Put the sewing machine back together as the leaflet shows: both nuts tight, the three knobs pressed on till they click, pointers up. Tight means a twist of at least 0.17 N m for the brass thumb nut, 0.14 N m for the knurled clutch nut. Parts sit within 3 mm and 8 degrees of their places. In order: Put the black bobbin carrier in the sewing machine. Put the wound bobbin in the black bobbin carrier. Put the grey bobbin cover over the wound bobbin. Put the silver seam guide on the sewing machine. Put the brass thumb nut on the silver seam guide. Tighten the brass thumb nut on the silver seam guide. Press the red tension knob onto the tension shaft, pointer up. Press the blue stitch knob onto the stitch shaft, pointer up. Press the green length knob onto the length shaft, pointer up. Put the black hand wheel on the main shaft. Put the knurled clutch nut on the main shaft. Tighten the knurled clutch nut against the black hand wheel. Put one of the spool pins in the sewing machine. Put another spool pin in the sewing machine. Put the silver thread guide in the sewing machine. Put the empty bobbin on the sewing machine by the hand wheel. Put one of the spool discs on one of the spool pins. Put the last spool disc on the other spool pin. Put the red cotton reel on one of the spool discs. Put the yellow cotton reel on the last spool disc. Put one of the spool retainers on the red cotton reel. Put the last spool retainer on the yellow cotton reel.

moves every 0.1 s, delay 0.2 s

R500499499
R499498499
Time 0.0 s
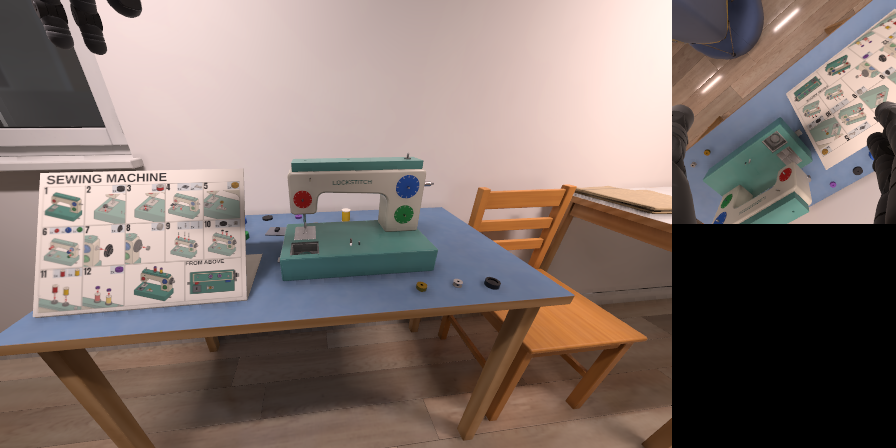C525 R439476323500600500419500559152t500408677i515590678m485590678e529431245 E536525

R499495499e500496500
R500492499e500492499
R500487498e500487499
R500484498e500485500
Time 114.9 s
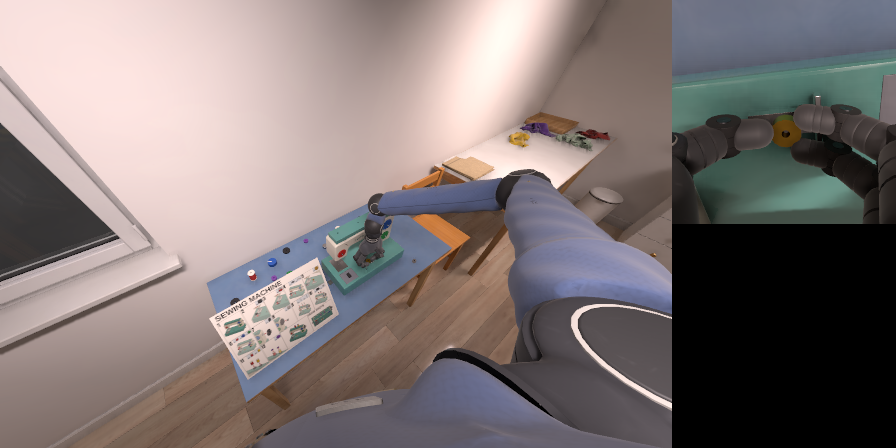C546 R541730412501600503403502477014t500480658i515516659m485517660e623592367 E480545

R498498499501549501500
R498498499501548501500e501509496
R498498499501548501500
R498498499501548501500
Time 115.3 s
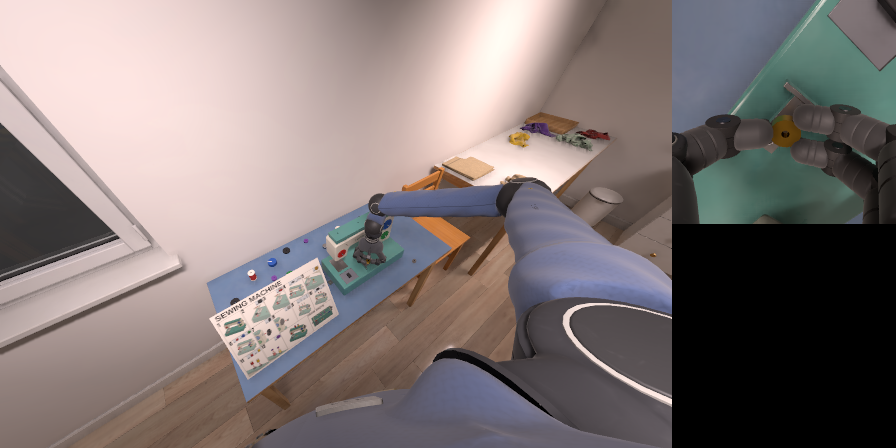C546 R541730412502600503413500548014t500480658i515516659m485517660e624596365 E480545

R498498499501548502500e502510495
R498498499501548502500
R498498499501543501500t500506498i500496499m500495498
R498498499501535500500
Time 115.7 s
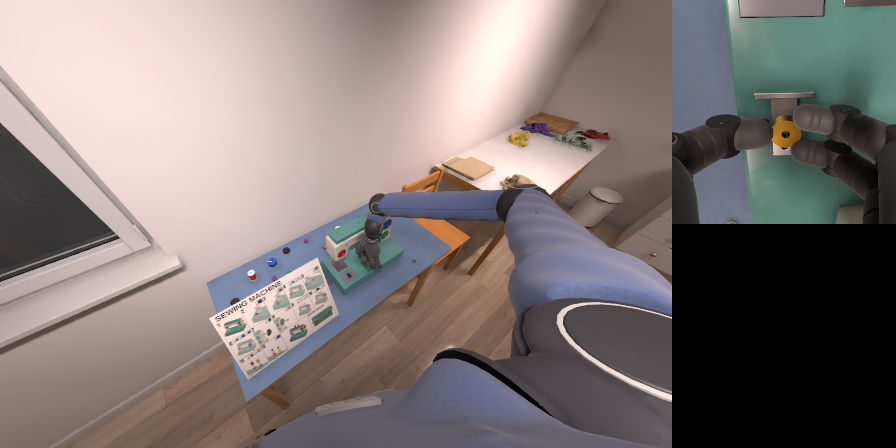C546 R540730412501600503466498594014t500480658i515516659m485517660e626600362 E480545

R498498499501522500500
R498498499500509500500
R499498499500502500500
hold
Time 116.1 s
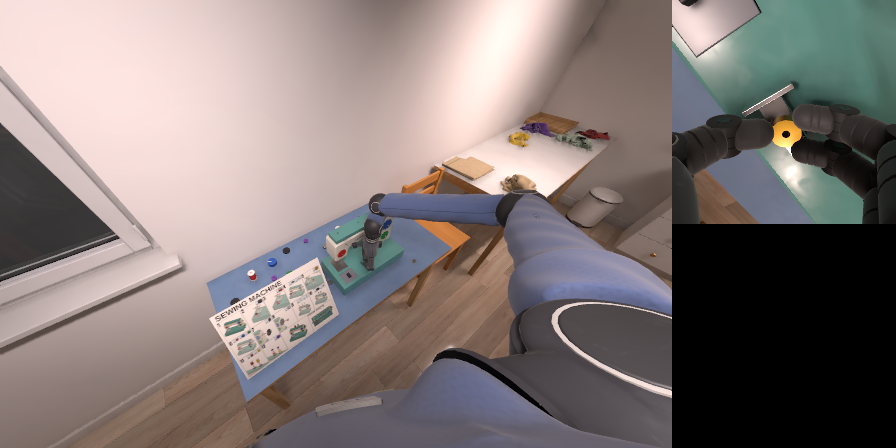C546 R540730412502600503501497600014t500481658i515516660m485517661e625603361 E480545

Rt500505498
Rt500502499i500498499m500497499
R499498499500498500500t500499500i500501500m500501500
R499499499500497500500t500498500i500502500m500502500e498498502
R499499499500497500500t500497500i500503500m500503500
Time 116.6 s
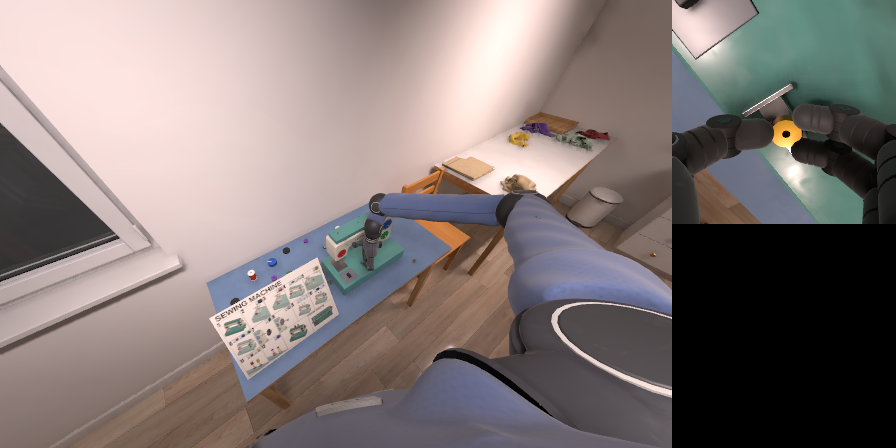C546 R540730412501600503501497600015t500480658i515516660m485517661e626603361 E480545

R499499499500494500500t500497500i500504500m500504500
R500499499500488499500t500497500
R500498499500476499500t500499500i500503500m500503500
R500498499500462499500i500502500
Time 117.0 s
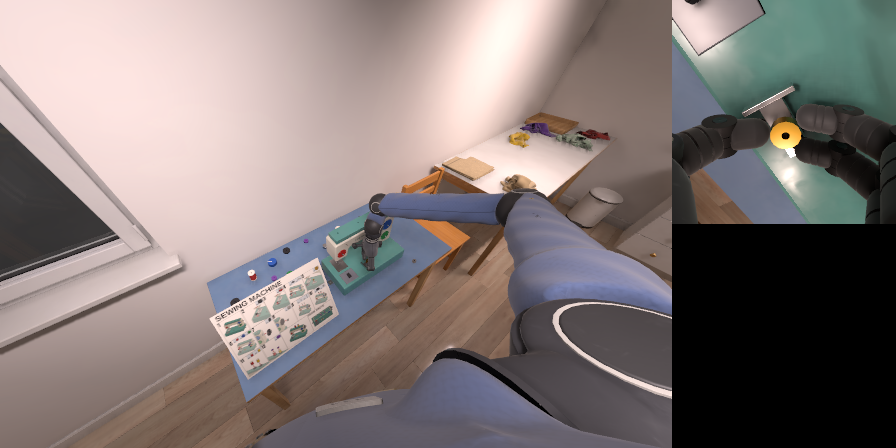C546 R540730412501600503490498599022t500476658i515520660m485521661e625602362 E480545

R500498500500454499500m500501499e498489506
R500498500500452499500i500501500m500500499
R500498499499452498500
R500498498499452498500
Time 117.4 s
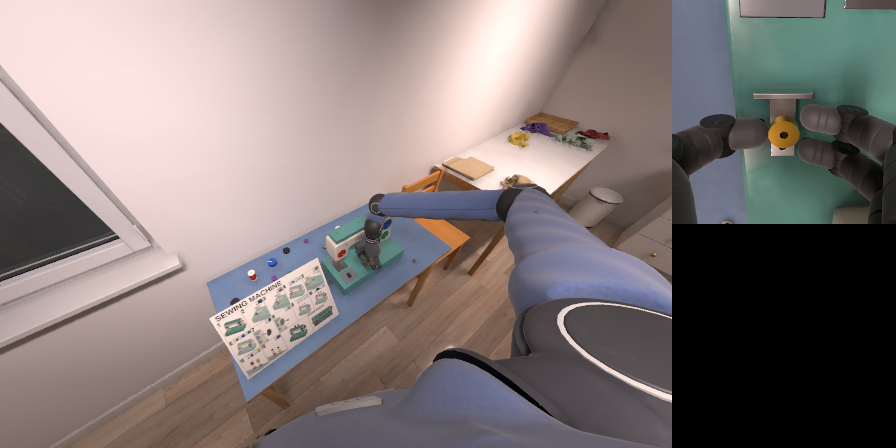C546 R540730412501600503433498574024t500476658i515522660m485523660e625597364 E480545

R499498500499452499500e496491506
R500498500499452499500
R499498500500451499500
R499499499500452498500t500500501e496491505
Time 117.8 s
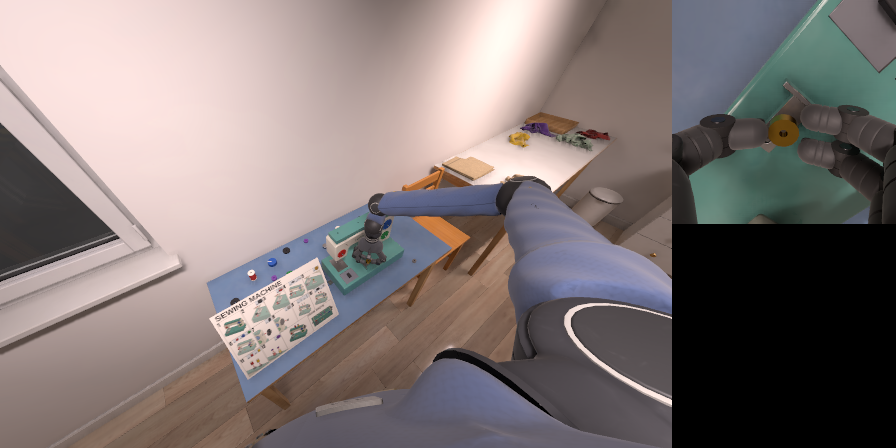C546 R540730412501600503401501511024t500476658i515522660m485522660e624594366 E480545

R500498499500452498500
R499498499499451499500
R499498499499451499500e495491506
R499498499499450498500
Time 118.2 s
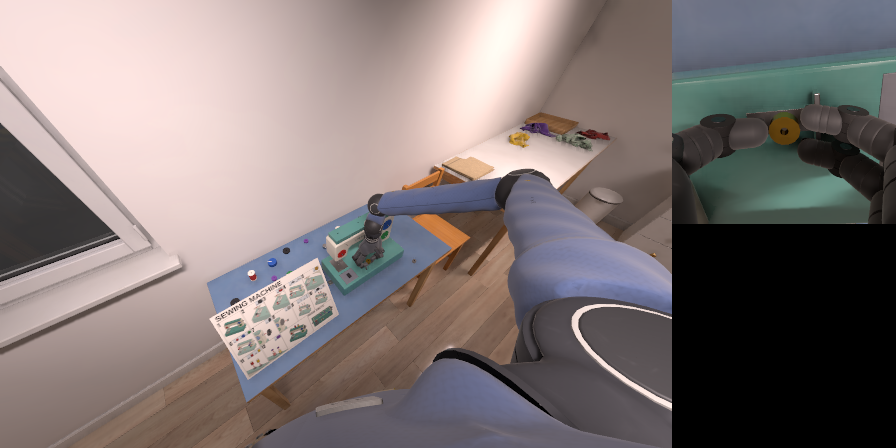C546 R540730412501600503418503442024t500476659i515522660m485522660e623590368 E480545

R499498499500450498500
R499498498500450499500e493489507
R499498499499450499500
R499498499499450498500
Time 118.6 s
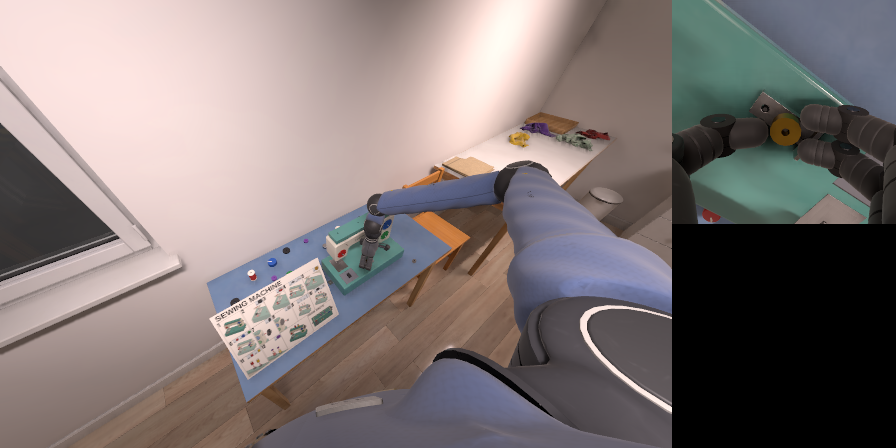C546 R540730412501600503480503402024t500476659i515522660m485522660e620585371 E480545

R499499499499450498500
R499498499500449499500e493489506
R500498498499450499500
R499498498499454499500
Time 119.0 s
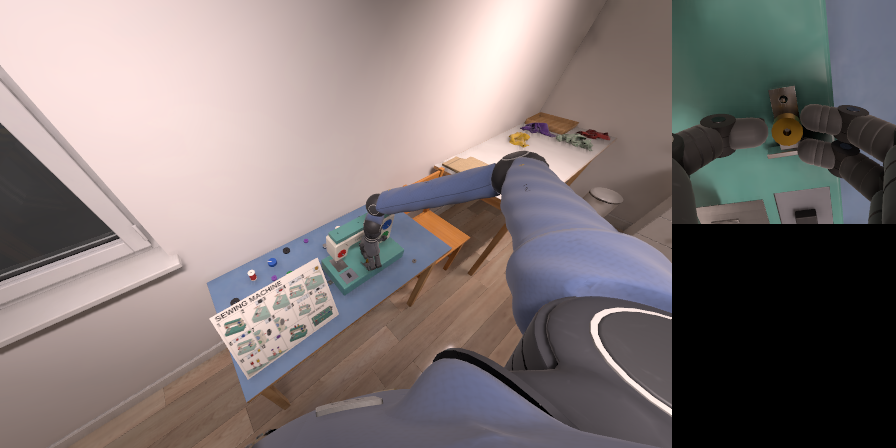C546 R540730412502600503553502415024t500476659i515522660m485522660e617580373 E480545

R499498498500463499500
R500498499500475499500
R500498499500488500500
hold
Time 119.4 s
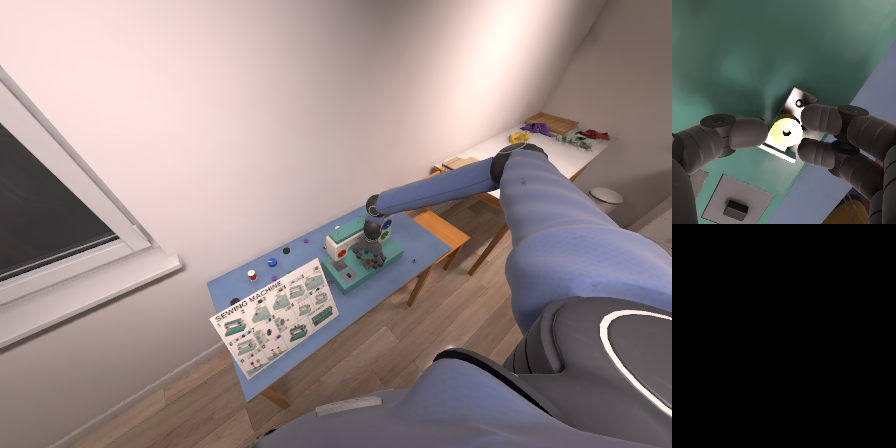C546 R540730412501600503590500456024t500476659i515522660m485522660e616576375 E480545

hold
hold
R499498498500501500500t500505499i500495500m500495500
R499498498500502500500
R499499499500503500500t500505500i500495500m500495500
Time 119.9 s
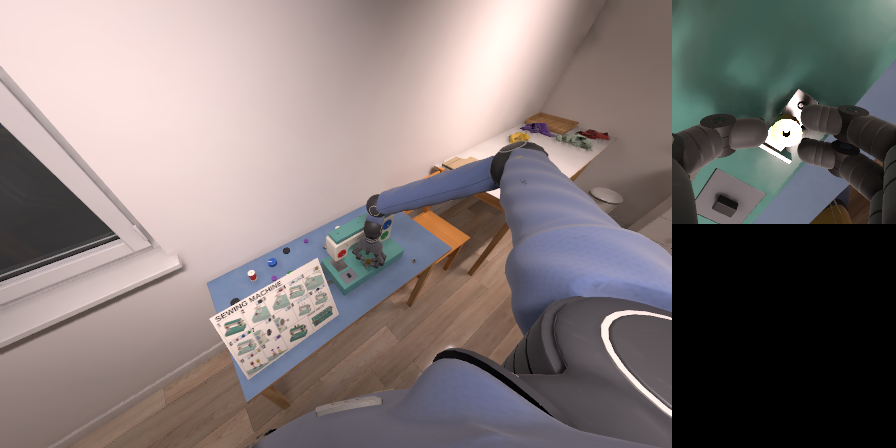C546 R540730412501600503591500458024t500476659i515522660m485522660e616576375 E480545

R500499499500503500500t500499500i500501500m500495500
R500499499500503500500t500498500i500501500m500499500e497499502
R500499498500505500500t500501499i500498499m500499499e497499502
R499498499500508500500t500504498i500496499m500499499e499503500
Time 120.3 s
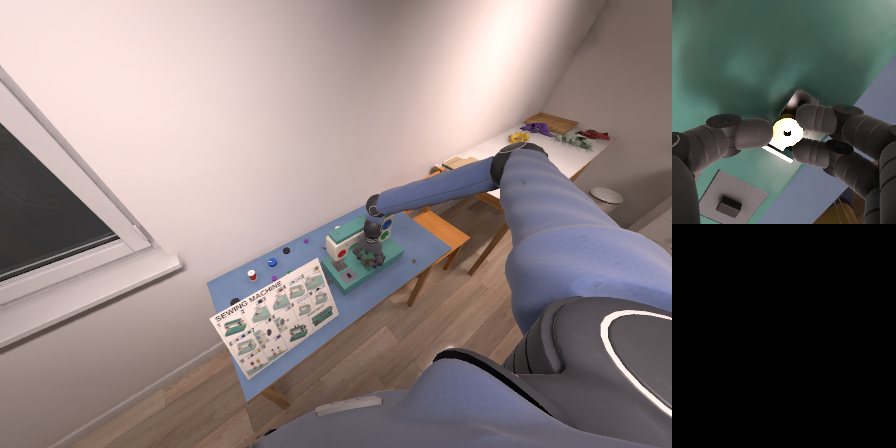C546 R540730412501600503589500455017t500479659i515519660m485517660e616576375 E480545

R499498499501514500500t500503499i500497499
R499498499501529500500
R500498499501543501500t500502499i500497499m500498499
R500498499501549501500t500503499m500497499
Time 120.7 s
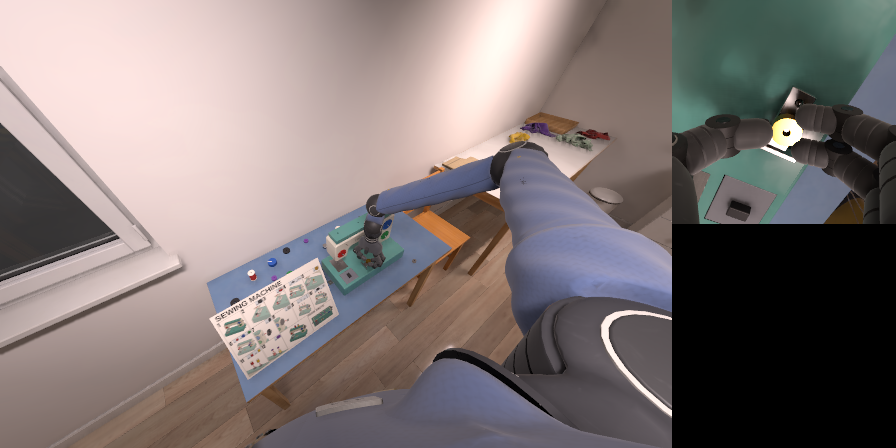C546 R540730412501600503580501440015t500480658i515518660m485517660e616577374 E480545

R500498499501550501500t500504498i500497498e504513495
R499498499501550502500i500496498m500497499
R499498499501550502500
R500498498501551501500t500506498i500495498m500496499e504512495
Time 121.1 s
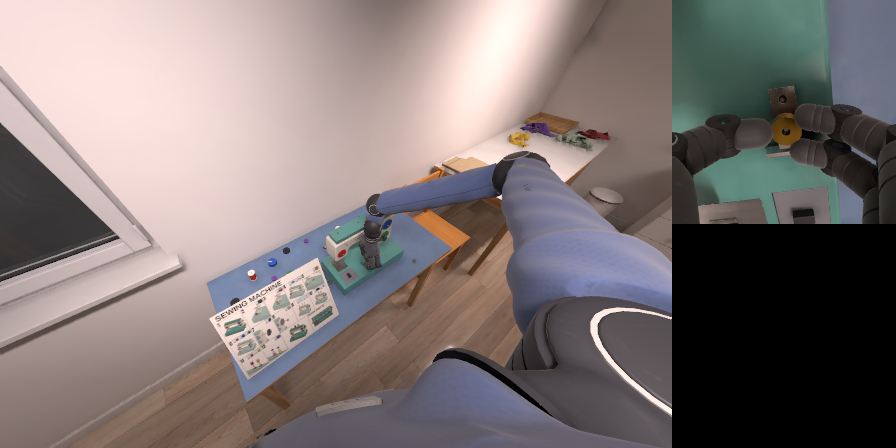C546 R540730412502600503519503402014t500480658i515517660m485516659e619583372 E480545

R499498498501551501500
R499499498501550501500i500495498m500496498
R499499498501550501500t500506497e503511495
R499499497501550501500
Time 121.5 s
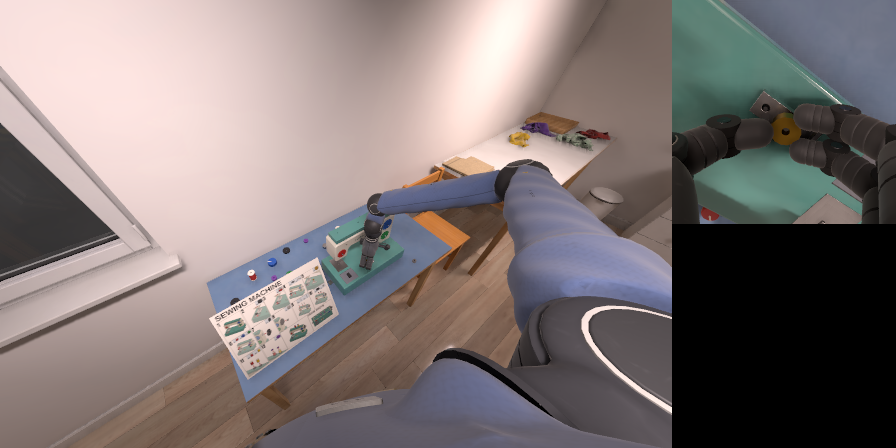C546 R540730412501600503446503416013t500480658i515516660m485515660e622588369 E480545

R499499497501550502500
R499499497501550502500e503512494
R499498497500550501500
R498498497500550501500
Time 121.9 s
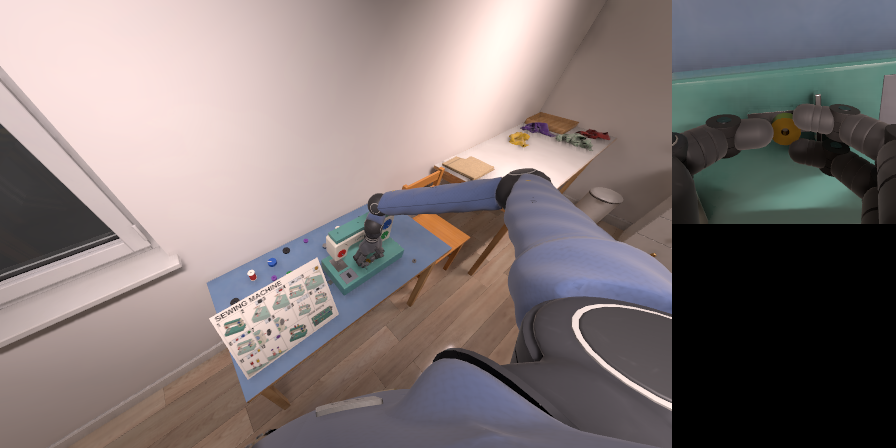C546 R541730412501600503403502475013t500480658i515516660m485515660e624592366 E480545

R497499497501548501500e502510495
R497498497501548501500
R497498497501548501500
R497499497501548502500e502510495
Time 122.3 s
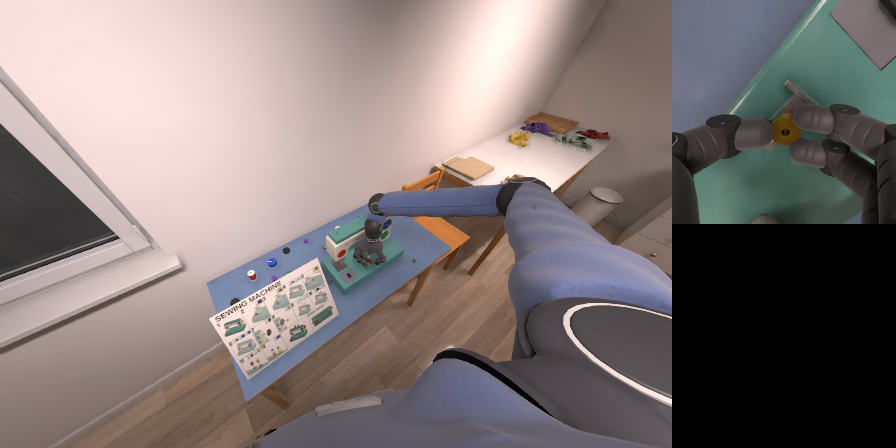C546 R541730412502600503412500547013t500480658i515516660m485515660e624597364 E480545

R497499498501548502500
R497498498501546501500
R497498498501540501500
R497498498501530501500
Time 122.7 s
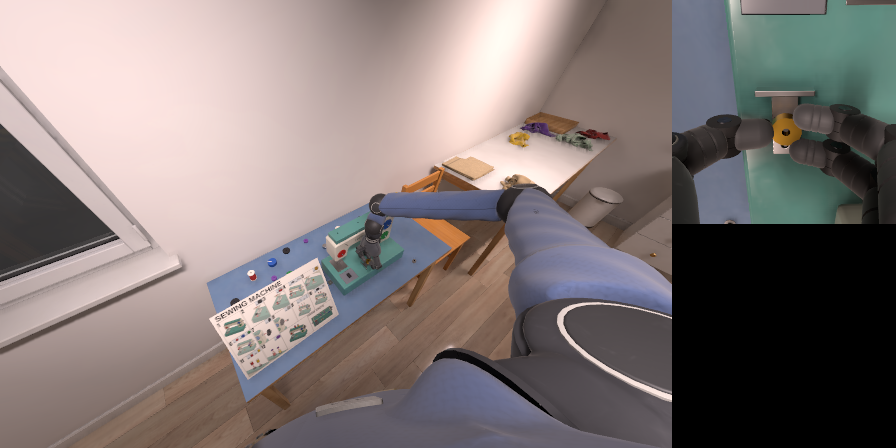C546 R541730412501600503465498594013t500480658i515516660m485515660e625601362 E480545

R497498499500517501500
hold
hold
R497498499501498500500t500504499i500496498
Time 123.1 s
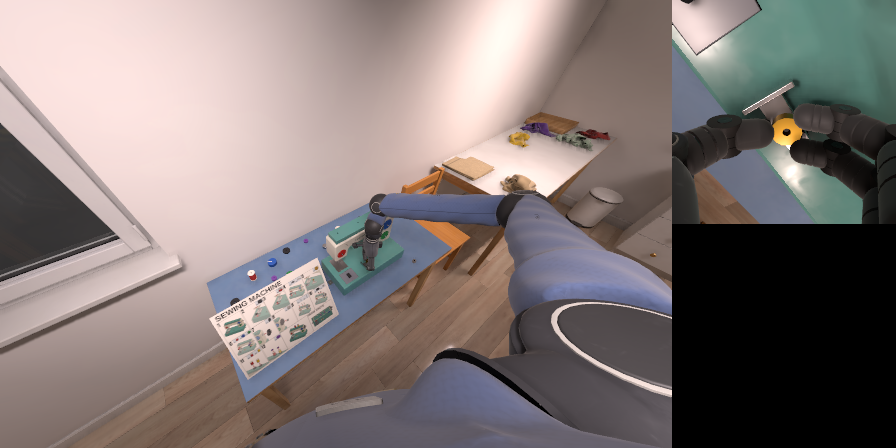C546 R540730412501600502502498600013t500481658i515516660m485516660e626603361 E480545

Rt500501499i500499499m500499499
R497498499500497500500t500499500i500501500m500501500e497498503
R497498499500496500500t500498500i500502500m500502500e497496504
R497499499500491499500t500497500i500503500m500504500e497498503
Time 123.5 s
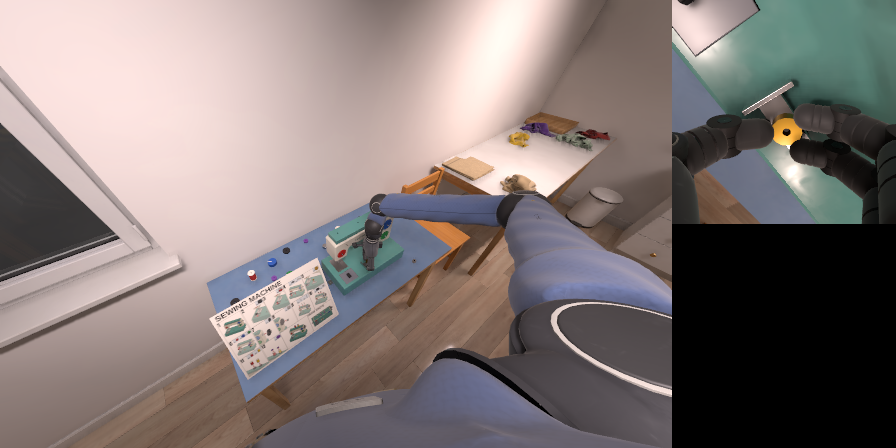C546 R540730412501600503500497600014t500480658i515517661m485516660e626602361 E480545

R498498499500483499500t500496500i500504500m500504500
R499498499500470499500i500503500
R500498499500458499500t500499500m500502500
R500498499499452499500i500501500e498491505
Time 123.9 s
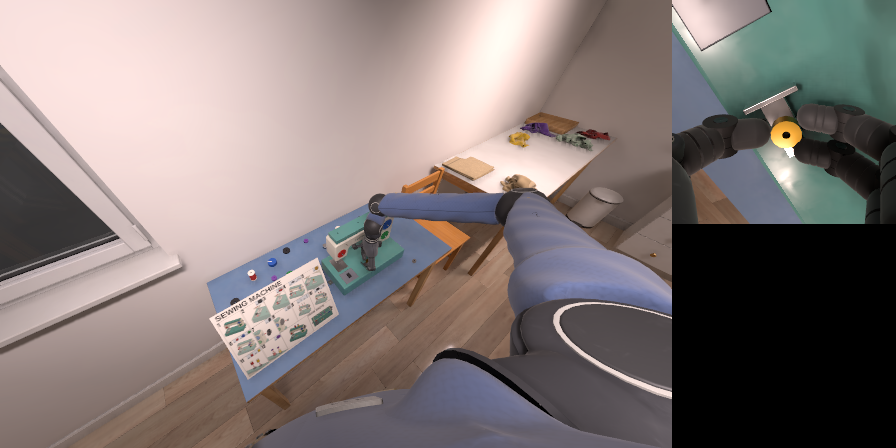C546 R540730412502600503481497598022t500476658i515521661m485520660e625601362 E480545

R500498499499451499500
R500498500499452499500i500501499
R500499499500452498500e496491506
R499498500500452498500
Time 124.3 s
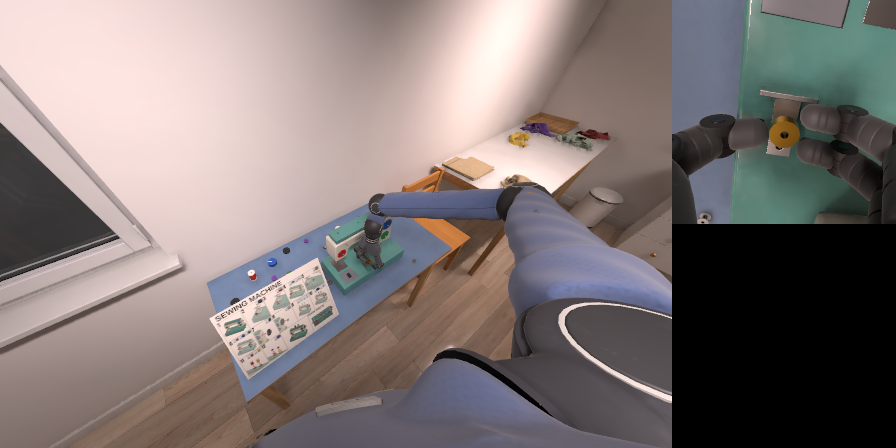C546 R540730412501600503422499562024t500476658i515522661m485522660e625597364 E480545

R499498500499452499500
R500498500499452499500e496490506
R500499499500452499500
R499498499500451499500
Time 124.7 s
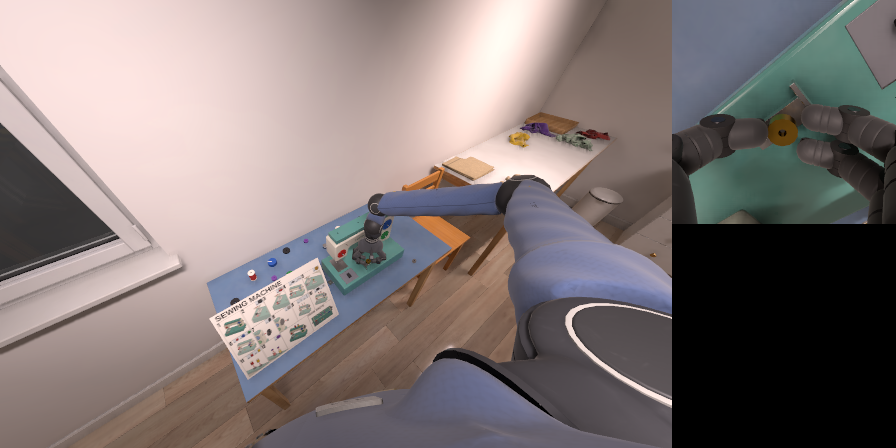C546 R540730412501600503400501495024t500476658i515523660m485522660e623592367 E480545

R499498498499451498500
R499498499499451498500e492489508
R499499499499451498500
R498498500500450499500
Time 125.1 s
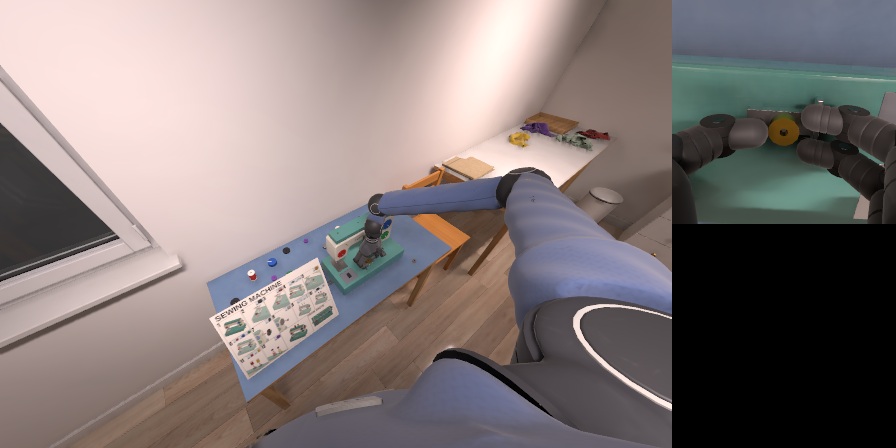C546 R540730412501600503429503429024t500476658i515522660m485522660e622588369 E480545

R499498499500449499500
R500498498499449499500m500501500e493488507
R499498498499449498500
R498498499500450498500
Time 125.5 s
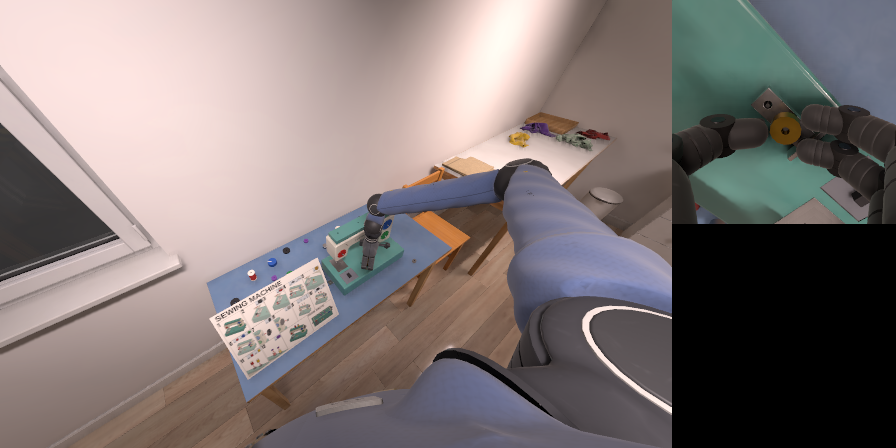C546 R540730412501600503497503400024t500476658i515522660m485522660e619583372 E480545

R499498499500450499500
R500498499499450499500e493488506
R500498499499457499500
R499498498500467499500
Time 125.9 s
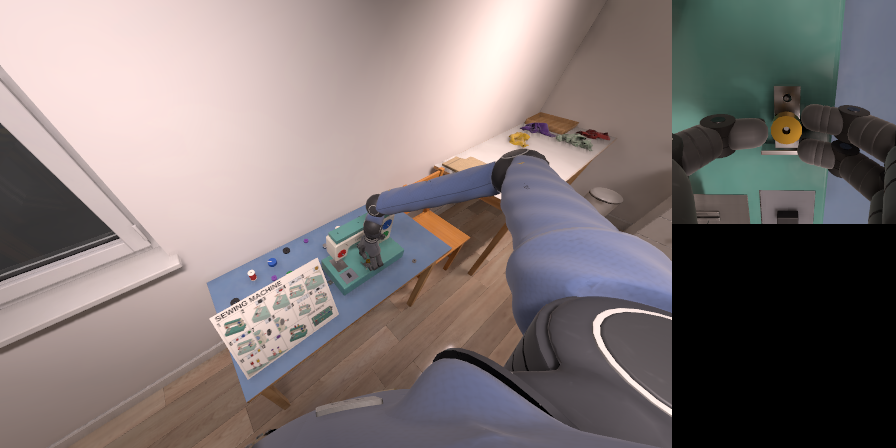C546 R540730412501600503566502425024t500476658i515522660m485522660e617578374 E480545

R499498499500481499500
hold
R500498499500499500500
hold
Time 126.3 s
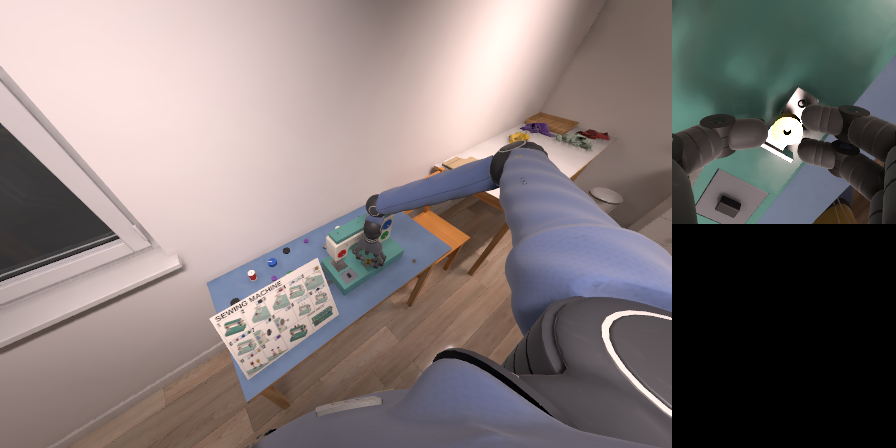C546 R540730412502600503591500459024t500476658i515522660m485522660e615576376 E480545

Rt500503500i500498500m500498500
R499499498500501500500t500505500i500496500m500495500
R500499497500502500500i500496500
R500498497500503500500t500504500i500496500m500495500
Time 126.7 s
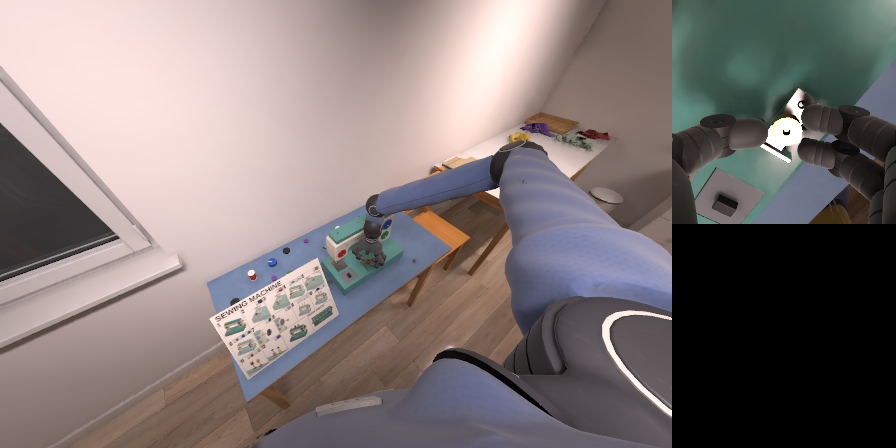C546 R540730412501600503591500459022t500477658i515522660m485522660e615576375 E480545

R500498498500503500500t500498500i500495500m500495500
R500499498500503500500i500501500m500495500
R500499498500504500500i500501500m500495500
R499499498501507500500m500495500
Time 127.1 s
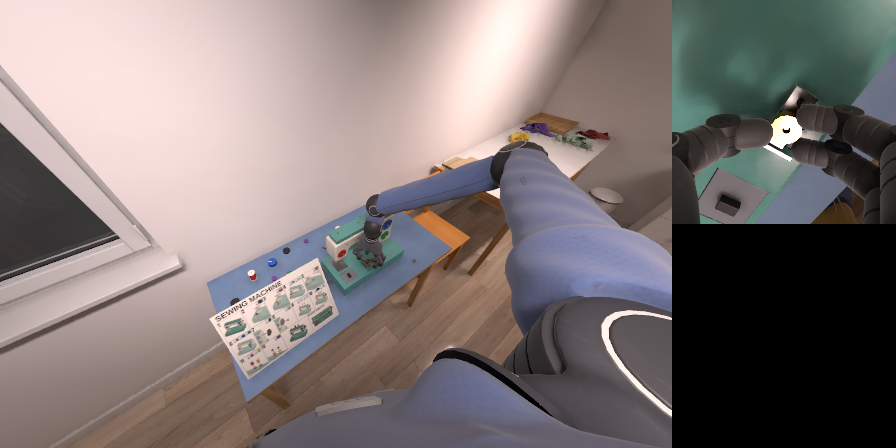C546 R540730412501600503589500455016t500479659i515518660m485516660e616576375 E480545

R499499499501512500500t500501500m500500499
R499498499501526501500t500506498i500496498m500498498
R499498500501541501500t500509496i500493497m500495497e504510496
R500499500500549501500t500510496i500492497m500494497
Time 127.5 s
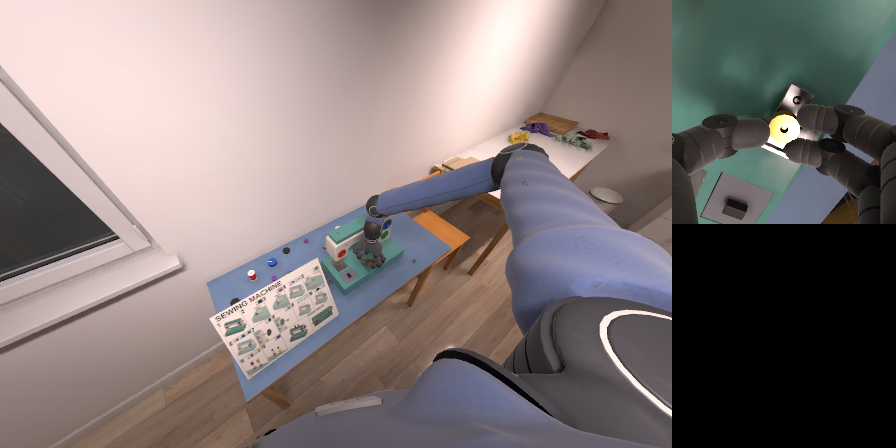C546 R540730411501600503581501442016t500478658i515519660m485513660e617578374 E480545

R500499499500551501500t500510495i500491496m500493497
R500499499501551502500t500512494i500489495m500493496e506512494
R501499499501550502500t500513493i500488494m500492496
R501499498501551501500t500516491i500486493m500491495
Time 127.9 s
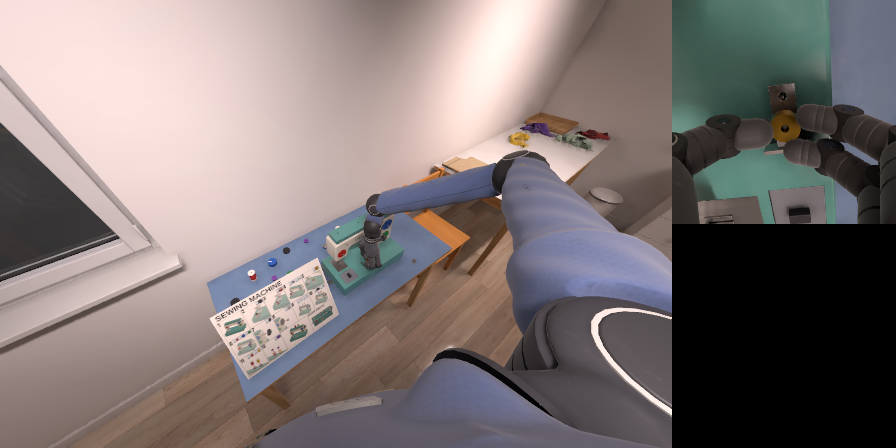C546 R540730412502600502522502402012t500480658i515518660m485510659e619583372 E480545

R501499498501551501500
R501499497501551501500t500518490i500484492m500489495e505512494
R501499497501550501500
R501499496501550501500
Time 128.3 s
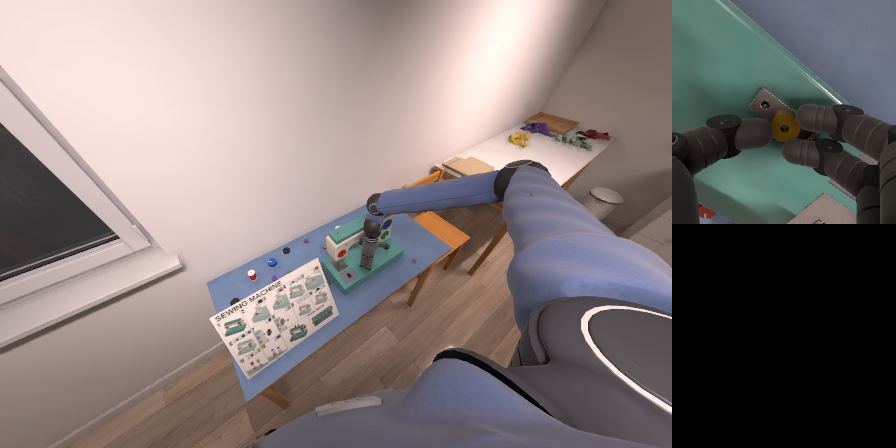C546 R540730412501600503448503414011t500480658i515518660m485510659e622588369 E480545

R501500496501549502500e505512493
R500500495501548501500e504510494
R500500495501548501500e502511495
R499500494501548501500e503512494
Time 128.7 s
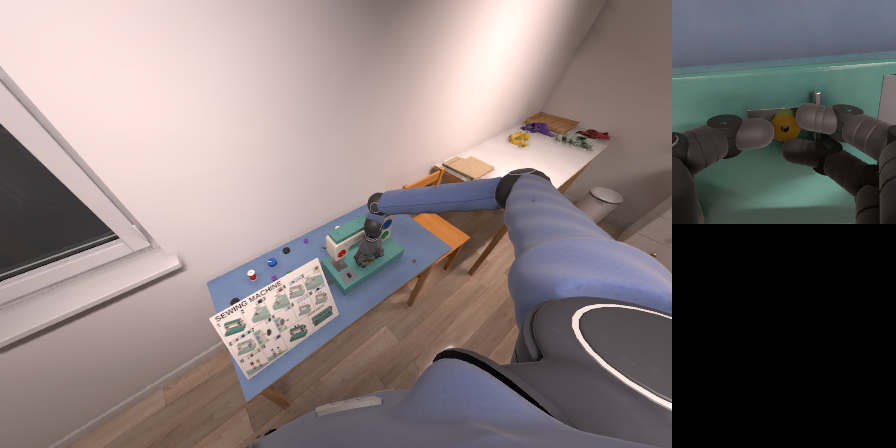C546 R540730413501600503404502472011t500481659i515519660m485509660e623592367 E480545

R499500494501548501500e503512494
R499500494501548501500e503511494
R498500494501542501500e502510495
R497500494501533501500e501509496
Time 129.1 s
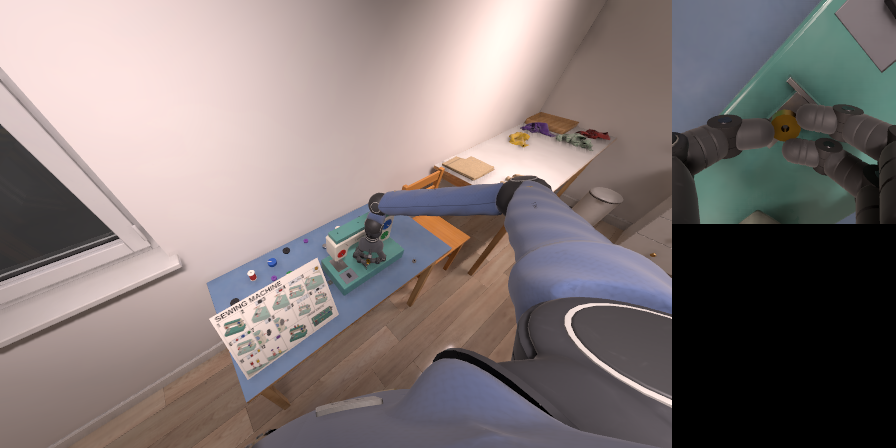C546 R541730412501600503410500543011t500481659i515519661m485510660e625596364 E480545

R497500495500521501500
R497500495500509500500
hold
hold
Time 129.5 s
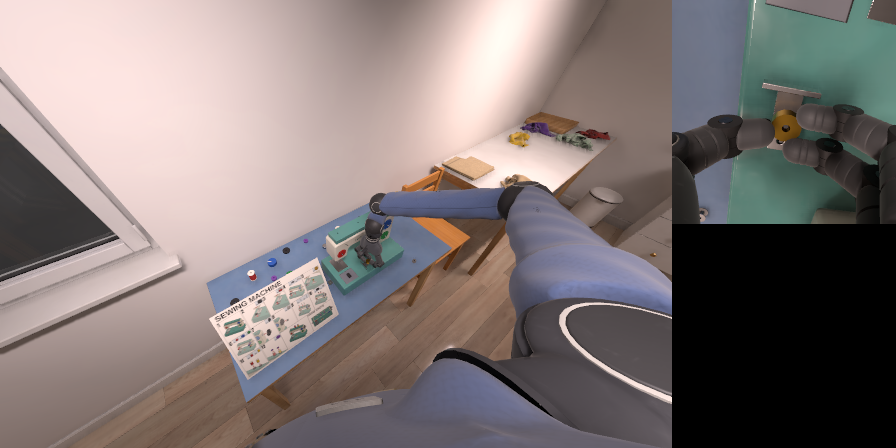C546 R541730412501600503435499576011t500481659i515519661m485510660e625598363 E480545

R496500495500514500500i500482490
R496500495500528501500
R496500495501534501500
R496500495501533501500e499507498
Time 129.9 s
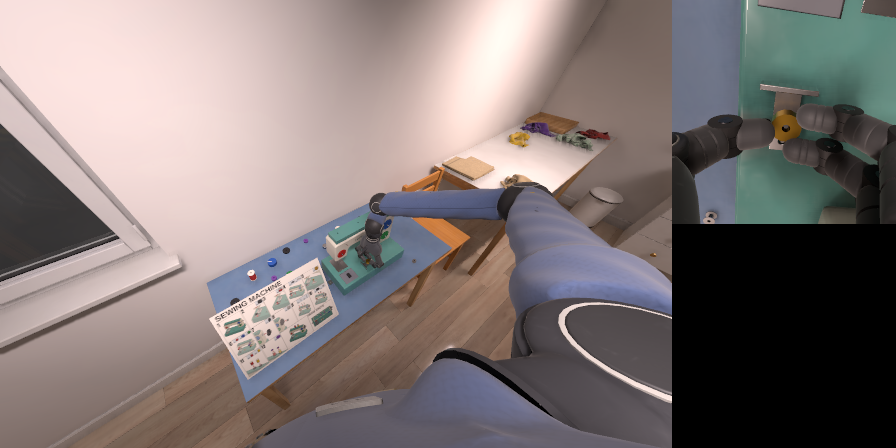C546 R541730412502600503447498585011t500481659i515519661m485510660e626599362 E480545

R496500496500521501500
hold
R496501497500501500500t500516490i500483490m500485492
hold
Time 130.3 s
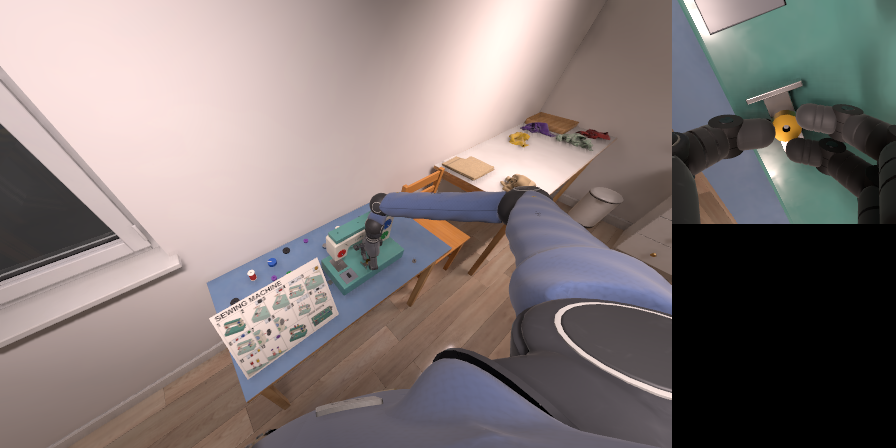C546 R541729412501600503481497598012t500482658i515518661m485513661e626600362 E480545

R496501497500502500500
R496501497500511500500
R496501497500519501500
R496501497500515501500
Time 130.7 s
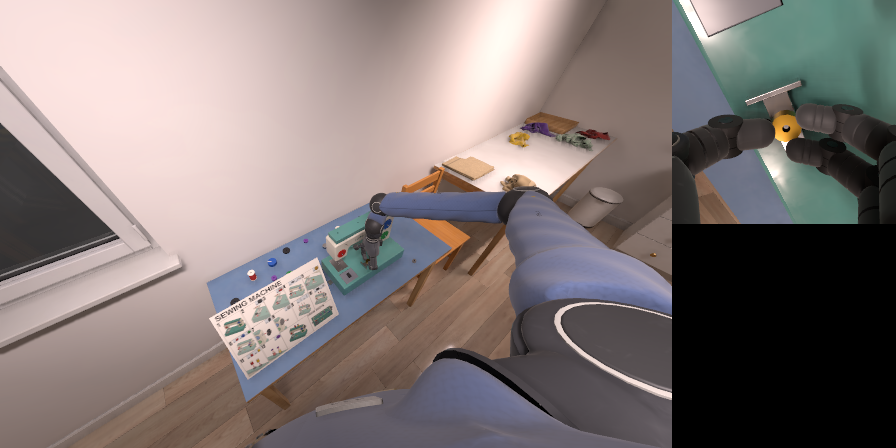C546 R541729412502600503484497599012t500481658i515518661m485513661e626601362 E480545

hold
hold
R497501497500500500500t500512493i500487493m500488494
R497501497500499500500t500504498i500495498m500496498
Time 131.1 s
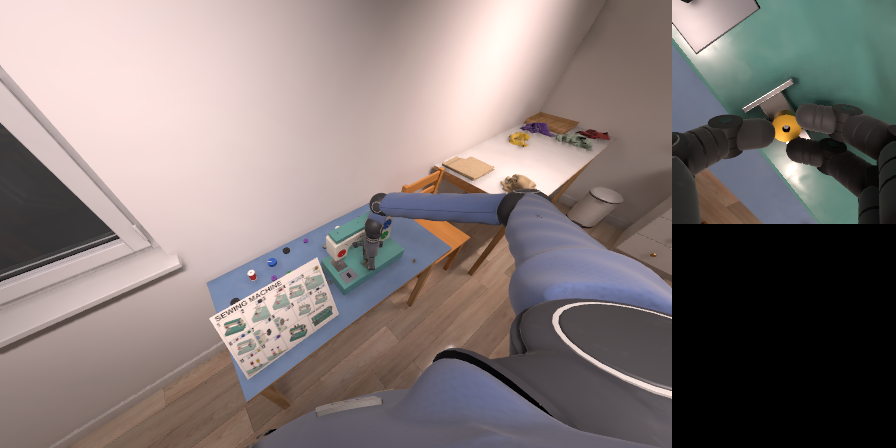C546 R541729412501600503501497600012t500481658i515518661m485513661e626602361 E480545

R497501497500498500500t500499500i500501500m500501500
R497501497500497500500t500498500i500502500m500502500
R497501497499492500500t500496500i500504500m500503500
R497500498499484500500t500495500i500505500m500504500
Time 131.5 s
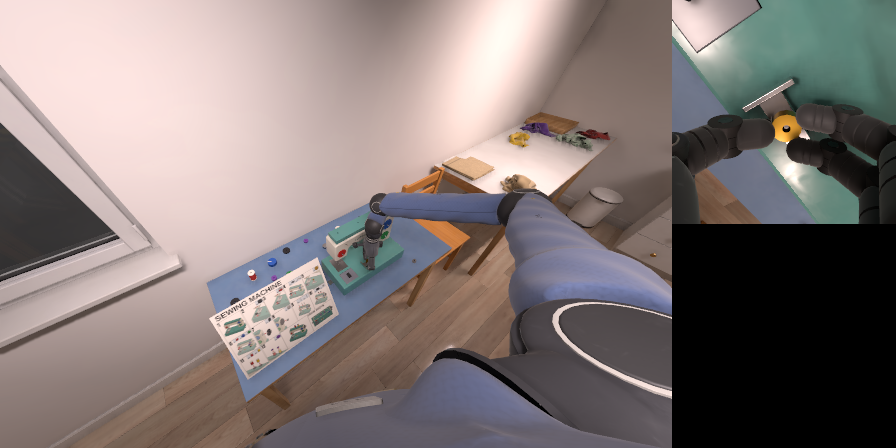C546 R541729412502600503498497600013t500481658i515519661m485514660e626602361 E480545

R497499499500470500500i500505499m500509500
R497499499500457499500i500502499m500510500e497492505
R498498499500452498500t500500501i500499500m500508500
R499498500499451498500i500498500m500502500
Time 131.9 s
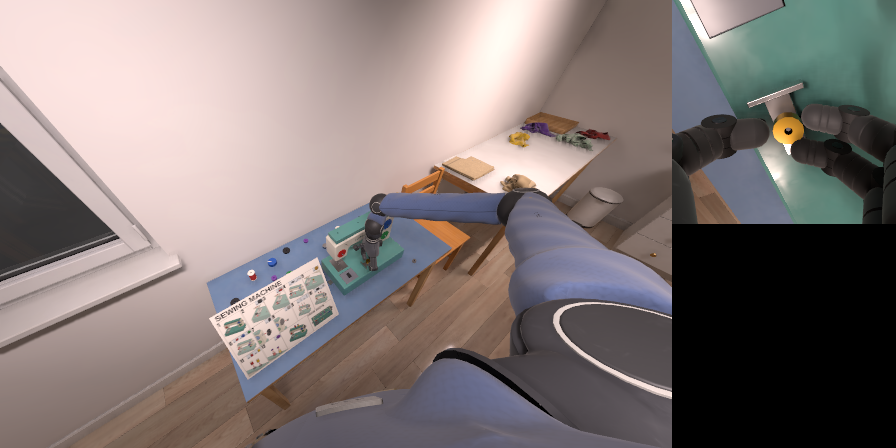C546 R541730411501600503466498594024t500476658i515524661m485520660e626600362 E480545

R500498500499452499500m500498500e497490506
R500498499499452499500
R500498499500452499500
R499499499499452499500
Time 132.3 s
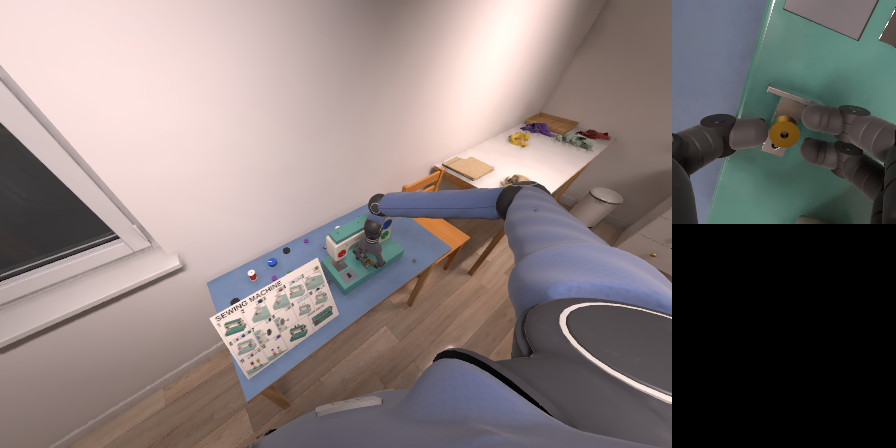C546 R541730412501600503412500548025t500476659i515523660m485524660e625595365 E480545

R499498500499452498500e494490507
R499498499500452498500
R499498499500456499500
R499499499499464499500
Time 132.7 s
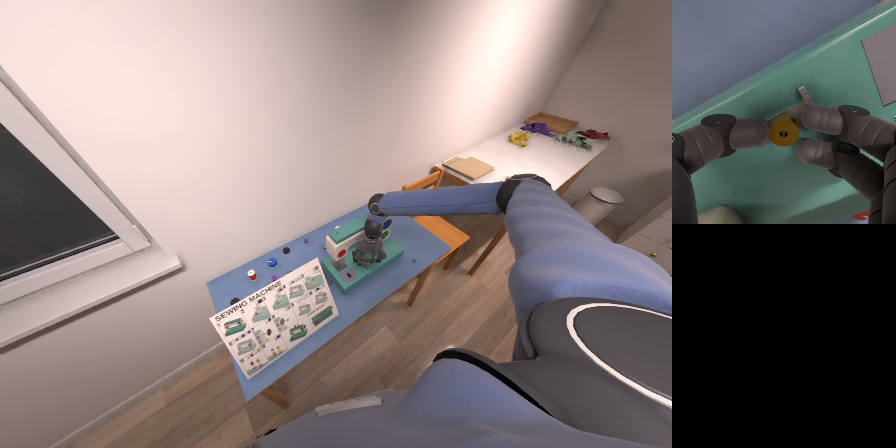C546 R540730412502600503403502478024t500476659i515523660m485522660e623591367 E480545

R499498499500477499500t500500499e496495504
R499498499500490500500
hold
hold
